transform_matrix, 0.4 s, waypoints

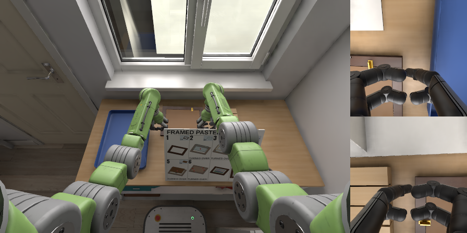R 546 -187 55, -26 -5 -96, 2 100 -5, 0, tips 1 0 147, 18 11 108, -18 11 108, -18 -12 108. L 555 102 54, -7 -4 -100, 3 100 -4, 0, tips 0 1 147, 18 -11 108, -18 -11 108, -18 11 108. Base. Head 0 56. Camera 106 0 853, 55 0 -83, 0 -100 0
right matrix: -0.965 0.015 -0.262 0.546 0.028 0.999 -0.046 -0.187 0.261 -0.051 -0.964 0.055; gripper: 0.000; thumb: 0.001 0.000 0.147; index: 0.018 0.011 0.108; middle: -0.018 0.011 0.108; ring: -0.018 -0.012 0.108
left matrix: -0.997 0.034 -0.072 0.555 0.036 0.999 -0.038 0.102 0.070 -0.040 -0.997 0.054; gripper: 0.000; thumb: 0.000 0.001 0.147; index: 0.018 -0.011 0.108; middle: -0.018 -0.011 0.108; ring: -0.018 0.011 0.108
base: 0.000 0.000 0.000
head: 0.000 0.980

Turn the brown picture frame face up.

right matrix: -0.964 0.023 -0.265 0.548 0.033 0.999 -0.034 -0.186 0.264 -0.042 -0.964 0.024; thumb: 0.000 0.000 0.147; index: 0.018 0.012 0.109; middle: -0.018 0.011 0.109
left matrix: -0.999 0.034 -0.038 0.554 0.034 0.999 -0.011 0.102 0.038 -0.012 -0.999 0.023; index: 0.018 -0.012 0.108
